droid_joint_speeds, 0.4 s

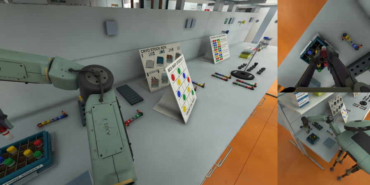R joints 9 114 -75 85 -67 106 26, 627 322 144, 0 0 -100, 84 -55 0, 16. Torso joints 606. Base. Camera 238 -32 452, 76 -29 -57, -36 -93 0

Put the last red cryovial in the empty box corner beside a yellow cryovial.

[-0.09, -0.07, -0.08, 0.12, -0.05, -0.11, 0.05, 0.91, 0.000, 0.000, 0.000, 0.000]
